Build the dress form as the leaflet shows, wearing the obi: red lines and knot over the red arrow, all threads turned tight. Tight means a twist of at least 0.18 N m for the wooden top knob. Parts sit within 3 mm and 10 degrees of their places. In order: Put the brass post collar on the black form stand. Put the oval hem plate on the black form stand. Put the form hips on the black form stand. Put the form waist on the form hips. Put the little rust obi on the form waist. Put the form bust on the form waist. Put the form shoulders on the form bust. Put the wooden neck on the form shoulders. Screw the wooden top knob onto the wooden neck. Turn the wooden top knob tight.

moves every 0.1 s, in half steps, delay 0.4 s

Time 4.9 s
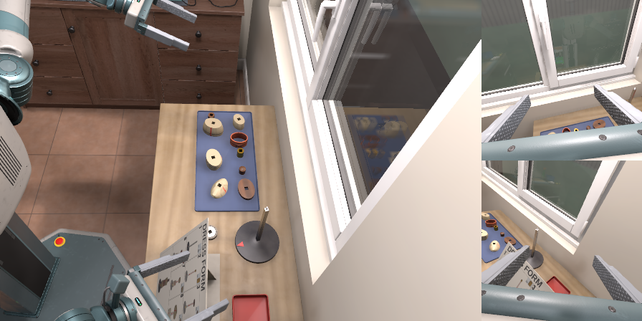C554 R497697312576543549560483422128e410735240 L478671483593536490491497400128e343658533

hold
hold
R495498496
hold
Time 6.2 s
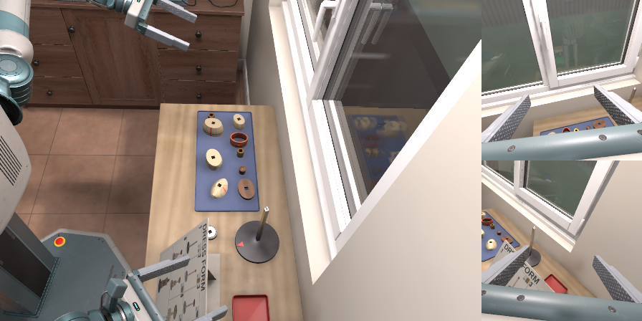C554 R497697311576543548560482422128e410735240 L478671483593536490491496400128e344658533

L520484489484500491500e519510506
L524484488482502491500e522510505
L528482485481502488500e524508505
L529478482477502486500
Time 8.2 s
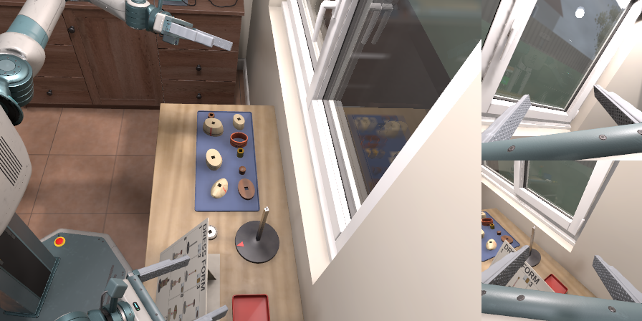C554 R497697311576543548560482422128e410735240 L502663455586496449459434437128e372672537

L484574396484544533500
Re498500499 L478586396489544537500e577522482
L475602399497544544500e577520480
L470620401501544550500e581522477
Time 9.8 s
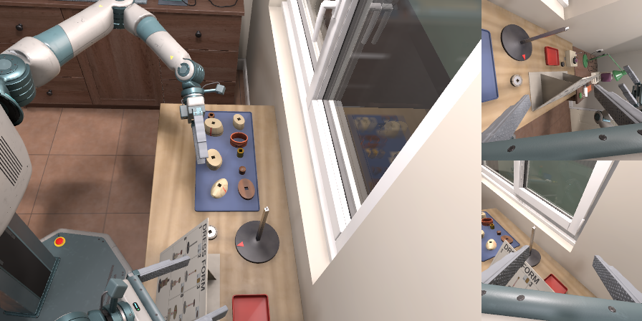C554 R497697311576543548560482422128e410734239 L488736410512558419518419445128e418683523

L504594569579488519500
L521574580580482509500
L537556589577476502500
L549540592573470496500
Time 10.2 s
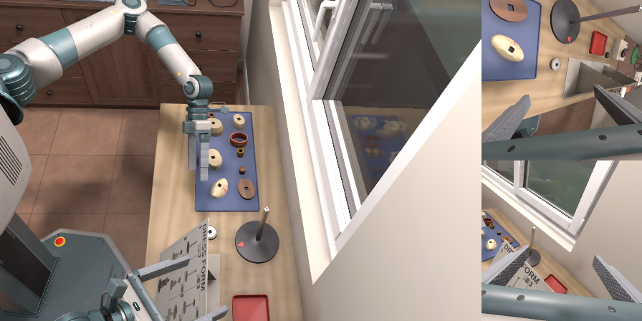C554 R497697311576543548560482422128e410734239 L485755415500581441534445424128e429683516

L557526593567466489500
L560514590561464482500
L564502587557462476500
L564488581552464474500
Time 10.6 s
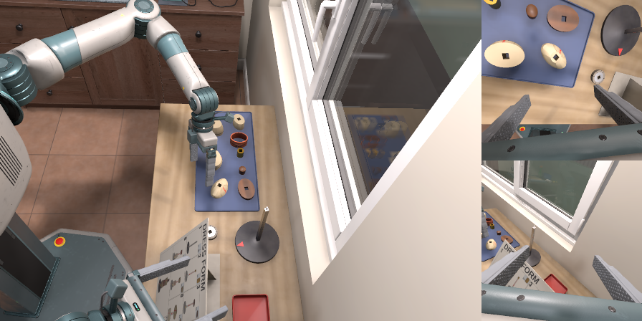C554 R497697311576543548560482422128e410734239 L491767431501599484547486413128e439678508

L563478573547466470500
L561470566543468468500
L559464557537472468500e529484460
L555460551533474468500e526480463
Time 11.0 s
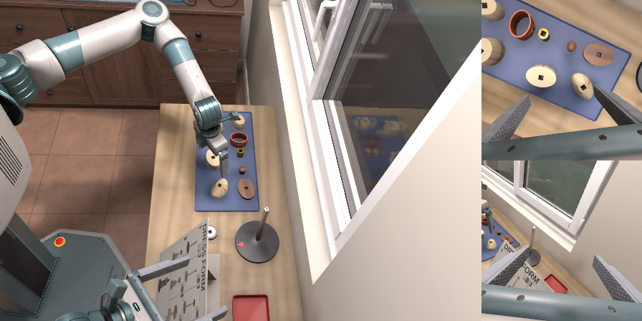C554 R497697311576543548560482422128e410734239 L500768443510599514562504422128e446675500

L549458544528478468500e525482465
Re498502504 L543458537526480469500e522484468
L537460530522482472500
L531466526519486475500
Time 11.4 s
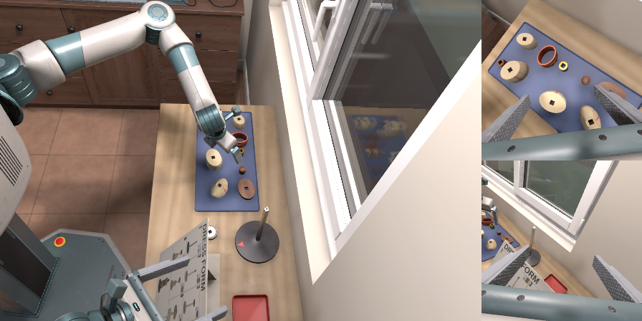C554 R497697311576543548560482422128e410735239 L511763454523589540577508436128e451673495

L528468520515488480500
L522474515511492483500
L515480511507494488500
L507486505504496491500
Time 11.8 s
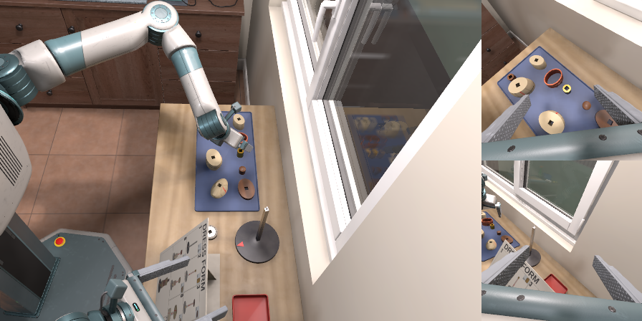C554 R497697311576543548560482422128e410735240 L517757459531579552583504445128e454670491

L503492503
hold
hold
hold
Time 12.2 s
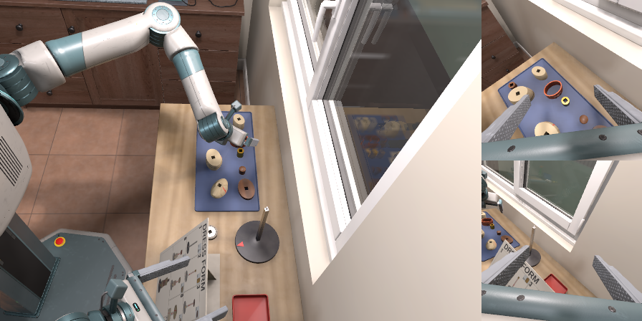C554 R497697311576543548560482422128e410735240 L520754461534575557585501448128e455670489

hold
hold
L496496500
hold
L496496500
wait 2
L497502501500500500475
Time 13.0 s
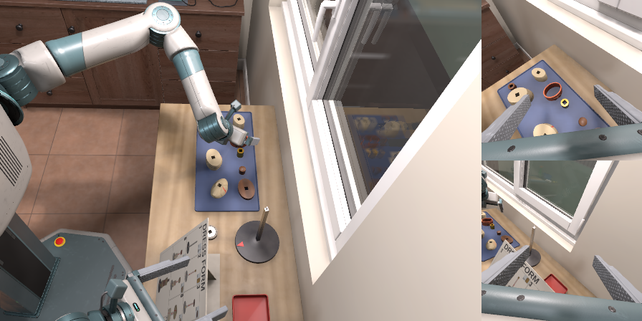C554 R497697311576543548560482422128e410735240 L520754461535574557585500448128e455670489

L502522505
L506548511500500500460e510526487
L509580519502500501460e510538487
L512600522502500501466
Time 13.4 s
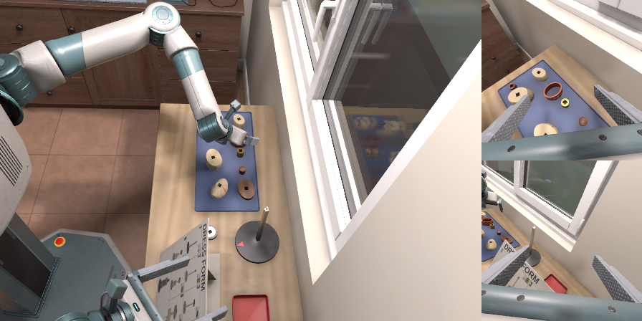C554 R497697311576543548560482422128e410735240 L519754461535574557585500448103e455670489

L512598522
L510580517
L505550513
hold
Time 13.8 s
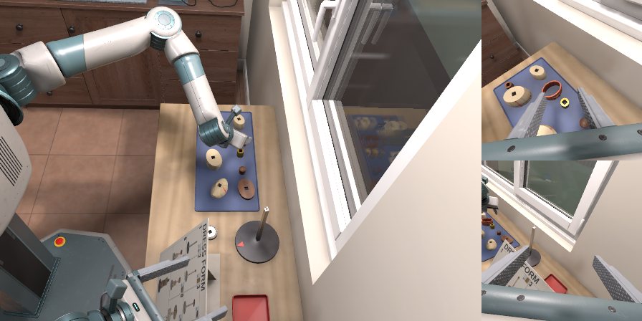C554 R497697311576543548560482422128e410735240 L521765464534574558586501448039e456675488

hold
hold
hold
L502518505498502499500
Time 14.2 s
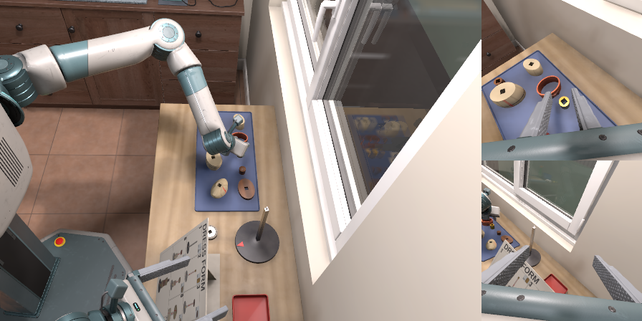C554 R497697311576543549560482422128e410735240 L523775466534574558586501448039e457681487

L506538511
L506560511
L504570506e510544476
L499568502e511538474
L497556501e506536481
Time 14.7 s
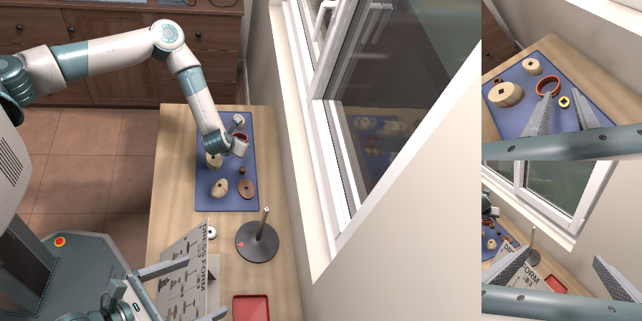C554 R497697311576543549560482422128e410735240 L523778467535574557585500448039e456683487

L498534499e503526488
Le505514489
L498504499
hold
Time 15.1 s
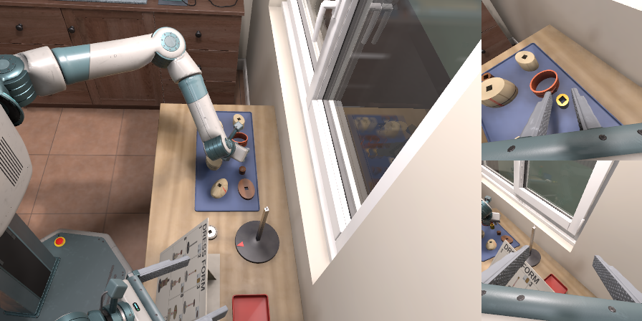C554 R497697311576543548560482422128e410735240 L524788468535574557585500448039e457689484

hold
hold
L497498501500500500461
hold
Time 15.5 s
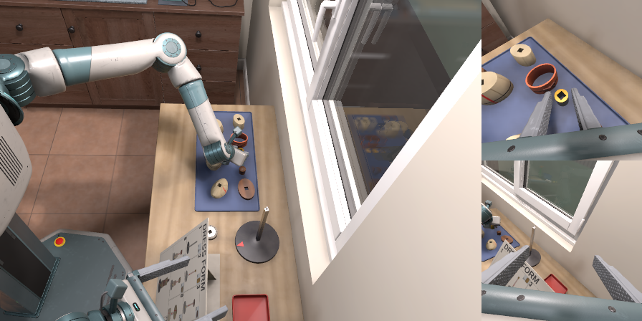C554 R497697311576543548560482422128e410735240 L524791468535574557585500447039e458690483

hold
hold
L500482500
L499456497
L502424486501508498500
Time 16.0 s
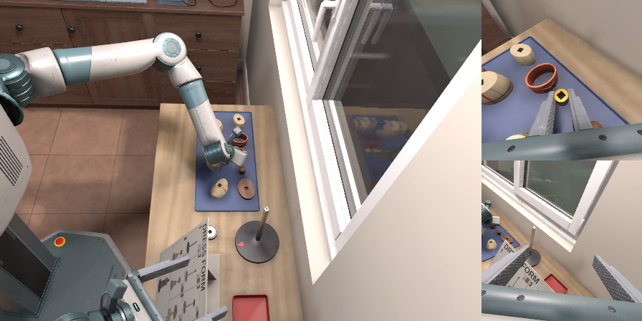C554 R497697311576543548560482422128e410735240 L523791468535575557585500447025e458690483

L506400464500520500500
L511392442500532500500
L514396424500540500500e502434505
L514406413500546500500
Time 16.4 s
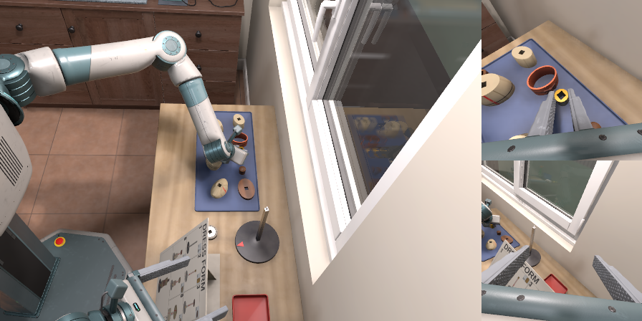C554 R497697311576543549560482422128e410735240 L524784467536574556584500446025e457687485

L517410407500550500500
L515412407500550500500
L515412407500550500500e500448496
L516412405500550500500e497444497
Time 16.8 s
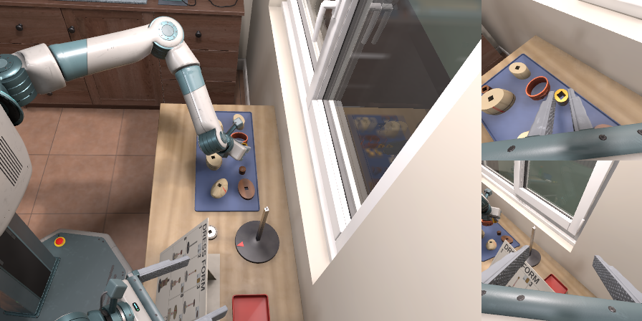C554 R497697311576543548560482422128e410735240 L526770456546574548572500431025e456677487

L514414404500552500500e499446493
L514414404500552500500e496446494
L512414403500552500500
R497498501 L512414403500550500500
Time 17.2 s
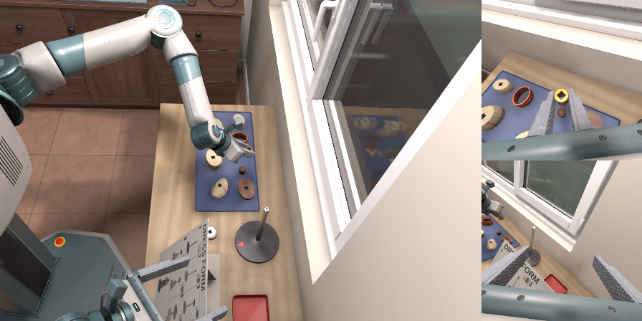C554 R497697311576543549560482422128e410735240 L529756441558575534550500414025e456668487

L510412402498552499500
L511416401498552499500e496452490
L511424401498552499500
L510436396501550498500
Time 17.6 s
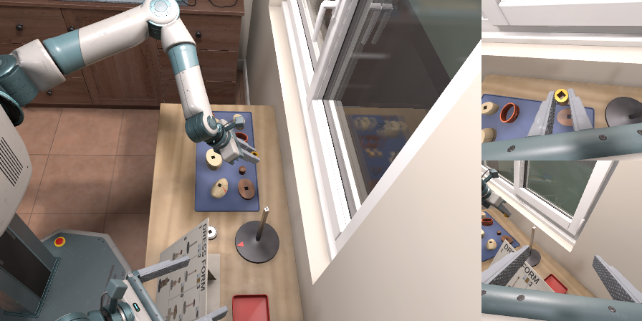C554 R497697311576543549560482422128e410735240 L532741424565575514520501402025e455659486

L511448390501550498500
L507464393498546499500e515480463
L508478408498540499500e516490466
L504488432498530499500e513494473
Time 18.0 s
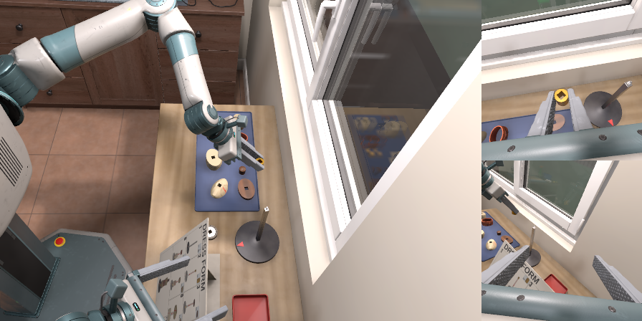C554 R497697311576543548560482422128e410735240 L534731410566575497495500400025e455652485

hold
L498496484
hold
hold
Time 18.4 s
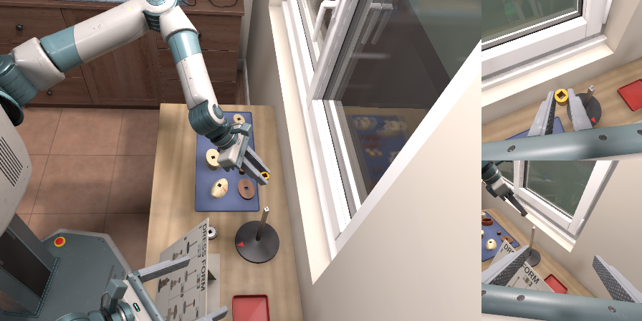C554 R497697311576543548560483422128e410735240 L536726394564575482473500404025e457650479

hold
L501500483
L502504464
L505508441
L506510429
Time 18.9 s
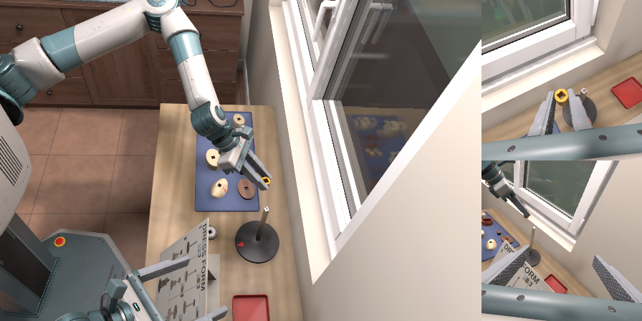C554 R497697311576543549560482422128e410735240 L536726392564574479469500405025e457650479

L505508431e529504430
L503508445e523506445
L500512468e515508463
L499522487
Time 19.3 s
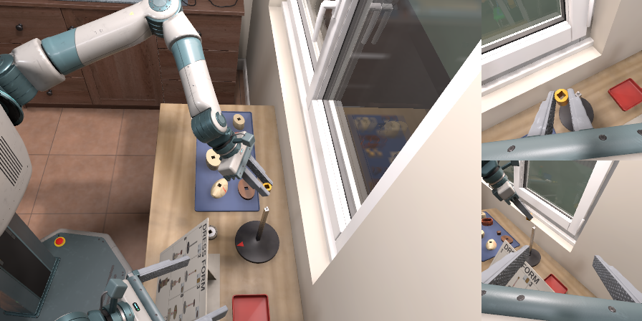C554 R497697311576543548560482422128e410735240 L538728383563575479469500405025e461651472

L497530497
L497536501
L497542501
L497550501
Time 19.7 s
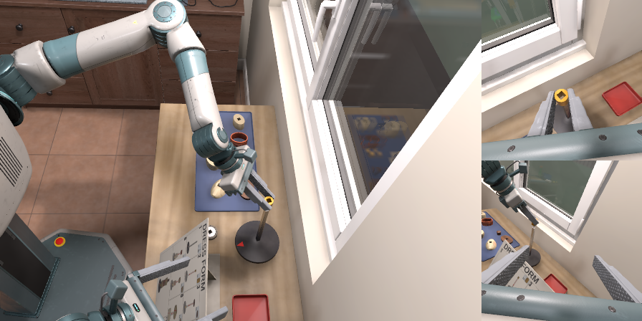C554 R497697311576543549560483422128e410735240 L538730377564574480469500405025e464652466

L497572501e513550490
L499594502e515562485
L497612501e515578485
L497620501e515586480
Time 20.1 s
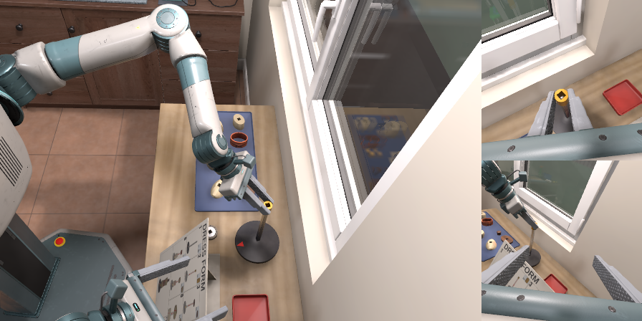C554 R497697311576543549560482422128e410735240 L538737377563574479469500405025e465657465

L497622501e512592481
L497624501e509592478
L497622501e506592481
L497620501e504594476
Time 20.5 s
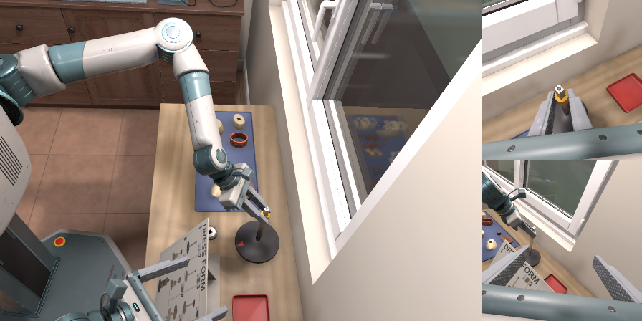C554 R497697311576543548560482422128e410735240 L538756377563575479469500405025e467667463

L497604501e501582477
L497582501e499566480
L497558501e500544485
L497542501e499536487
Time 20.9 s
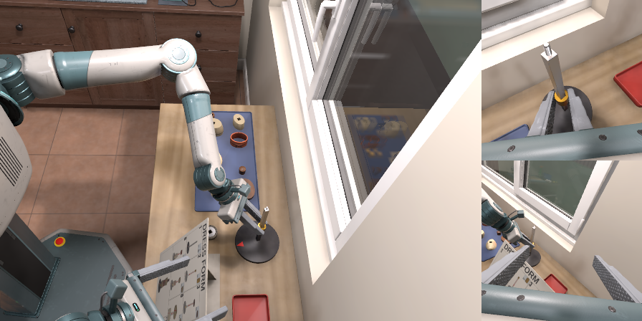C554 R497697311576543548560482422128e410735240 L538776377563575479469500405025e468682461

L497524501
hold
hold
hold
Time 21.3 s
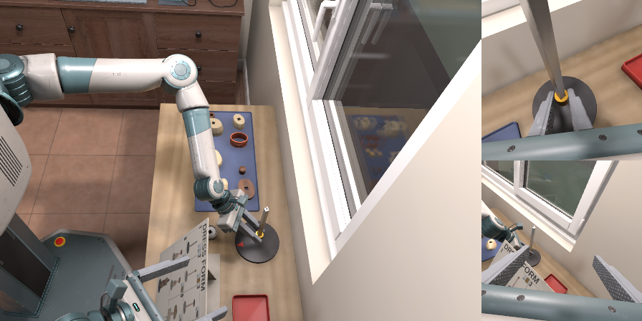C554 R497697311576543549560482422128e410735240 L538785377564574479469500405025e468690458

hold
L497500501500500500517
hold
L497500501
hold
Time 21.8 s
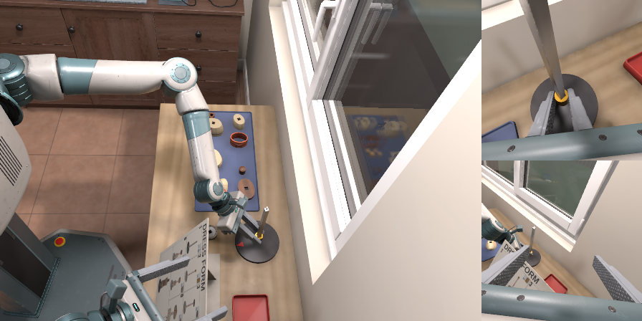C554 R497697311576543549560482422128e410734240 L538787377564574479469500405025e468692458

hold
hold
hold
L482478508
L465458518500502500503
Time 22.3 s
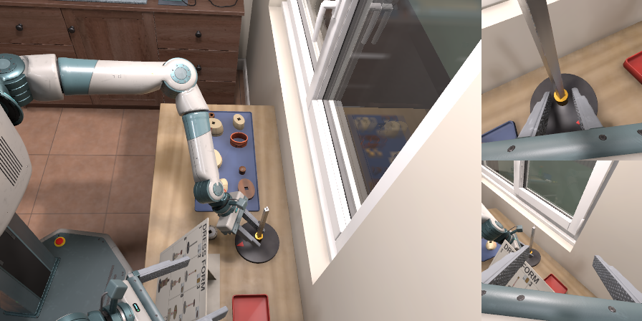C554 R497697311576543549560482422128e410734240 L538787377564574479469500405042e468692458

L454444537500512500500
L454444554501524503503
L468458571501536503500e468452597
L481476577501544503503e461466601
L493490579503548503500e456482596
L498494579500550504504e461476579
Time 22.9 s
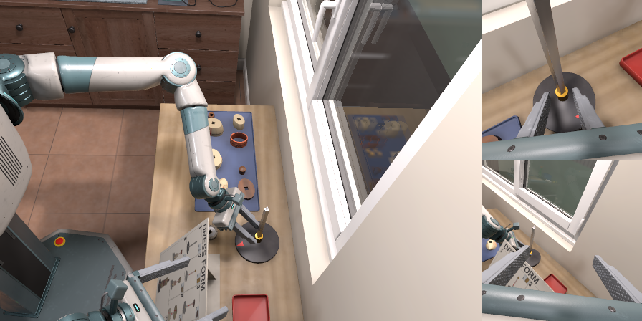C554 R497697311576543549560483422128e410734240 L532780382563574477465500406048e466687467

Re501500503 L498494573501548503500e471462555
Re501502503 L497494566501544503500e487436525
L494494556501538503503e504416491
L495494543501528503500e515418469
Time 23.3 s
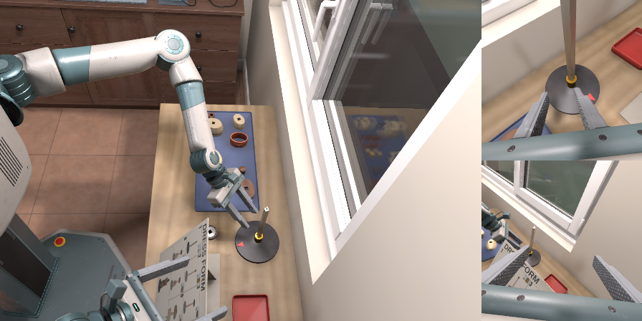C554 R497697311576543549560482422128e410735240 L530778394553576463442501418055e459682483

Re501504503 L502492533500520500500e515428463
L506492526501512498500e505474489
L505494524502512496500e489520521
L499496523503512499500e476556547
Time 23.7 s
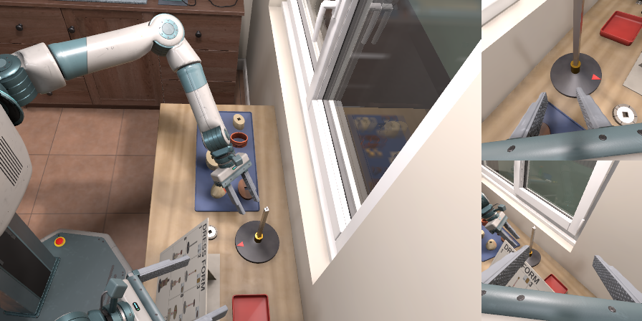C554 R497697311576543548560482422128e410735240 L529778403542577452425499433058e457672486

L495498524502514501500e472566551
L494496526500514500503
L493496538500524500500
L495496554502534501504
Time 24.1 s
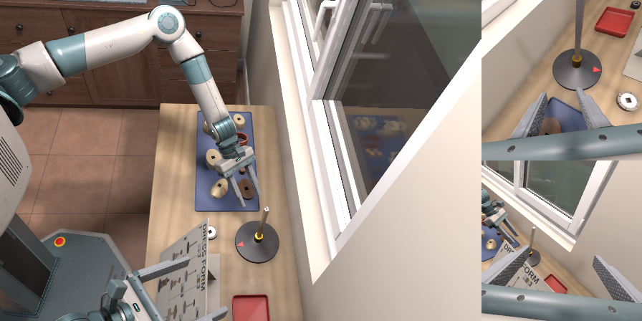C554 R497697311576543549560483422128e410735240 L531777407540577450421500438058e456670487

L496496572501542503500
L496494578501546503500
L494494571500544500500
L493492558500538500500
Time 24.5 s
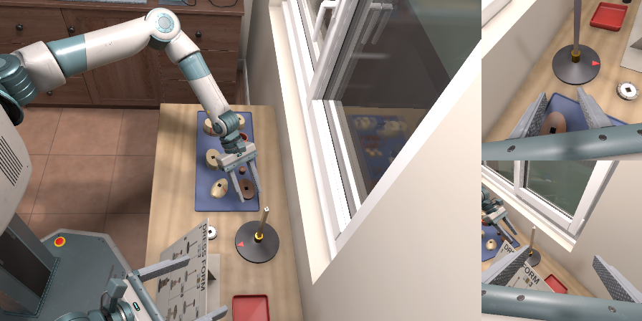C554 R497697311576543549560482422128e410735240 L530777412534578447416501446065e450681495

L493494538500526500500
hold
hold
hold
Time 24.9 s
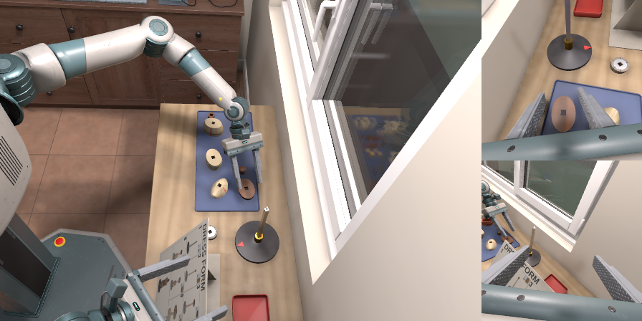C554 R497697311576543548560482422128e410735240 L529776425518579441404500470065e446690499

hold
L499518491501502498500
L498538484
L496560483
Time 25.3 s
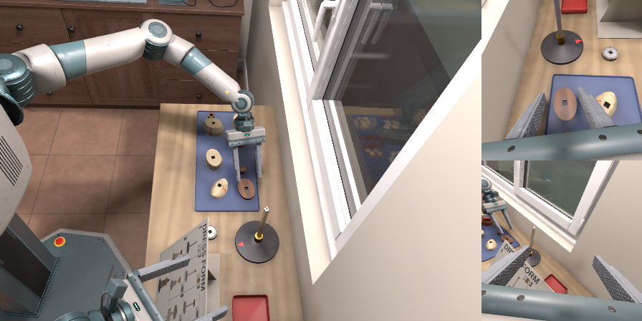C554 R497697311576543548560482422128e410735240 L529776427514579440403499476065e446691499

L498570490502502501500
L498566495
L498556499
L496536498
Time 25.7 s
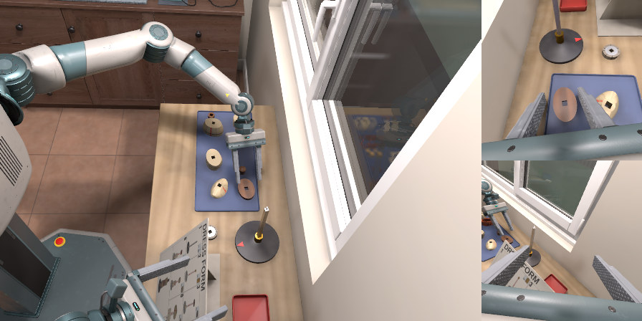C554 R497697311576543548560482422128e410735240 L529781426514579440403500477065e447694497

hold
hold
hold
hold
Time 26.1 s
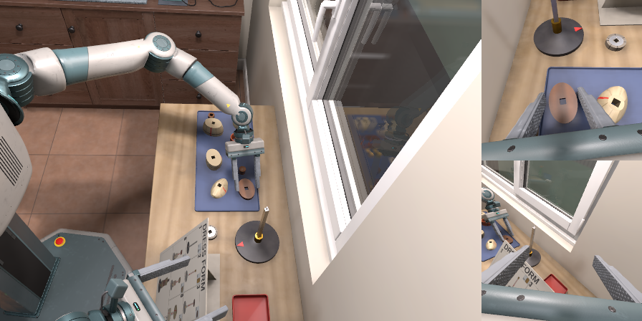C554 R497697311576543548560482422128e410735240 L529791425513579440402499478065e448700494

L498498499500500500460
L498498499500500500460
L498498499500500500460
L497498501500500500490
L498484499500500500490
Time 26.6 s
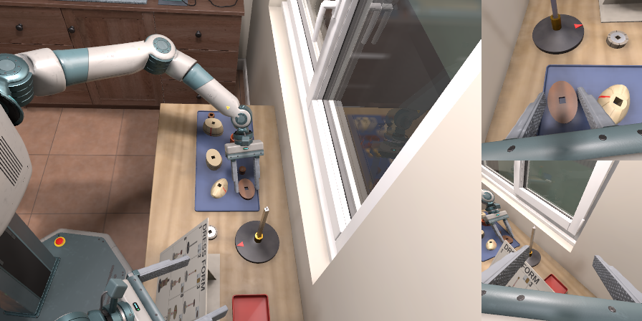C554 R497697311576543548560482422128e410735240 L529792425513579440402500478059e448701494

L498460499500500500490e502474505
L503426493e502454510
L505398483501498498500e506438511
L511380468e512432503
L515374452500498500500e516432492
L521374444e521434481
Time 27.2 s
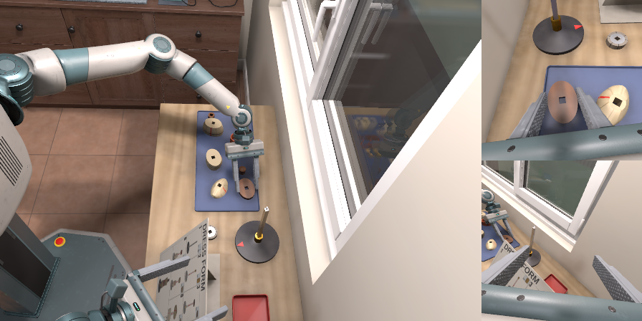C554 R497697311576543548560482422128e410735240 L529787425513579440403500478059e448697495

L523376438499498502500e527438470
L521376437500498500500e526434469
L522376436500496500500
L521374437
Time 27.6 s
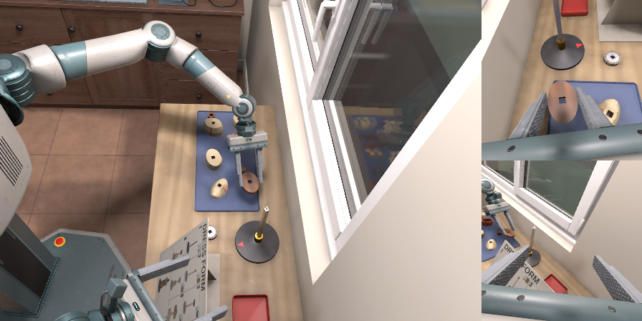C554 R497697311576543548560482422128e410735240 L532768419515579441403500476059e450686495

L522376436500496500500
L526380433
L528386427500496500500
L529406425
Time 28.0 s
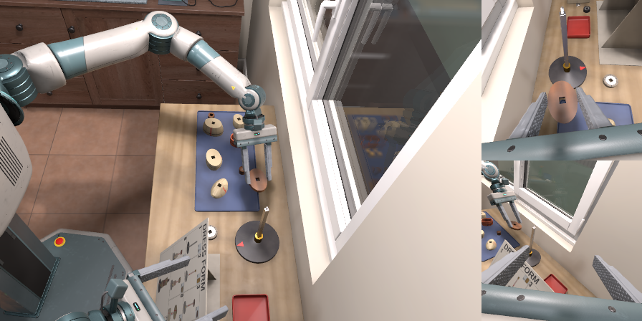C554 R497697311576543548560482422128e410735240 L536751410515579441403500475059e454675491

L525436428
L519466443
L512484466
hold
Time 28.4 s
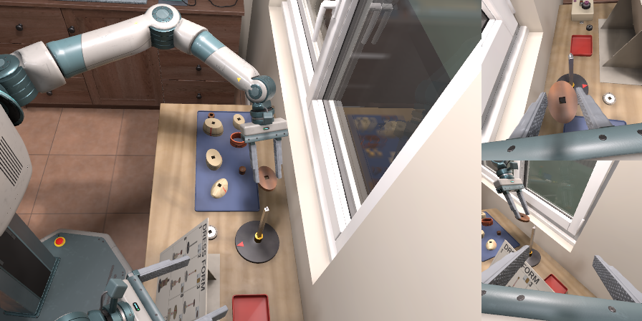C554 R497697311576543548560482422128e410735240 L540732399516579441404500473059e458666483

hold
hold
hold
L490502483e505496487
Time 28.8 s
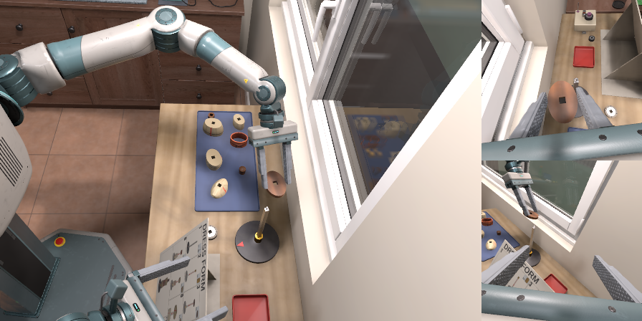C554 R497697311576543548560483422128e410735240 L544726391516579441404499473059e461664477

L482506465500498500500
L471510440
L465510427
L466510430
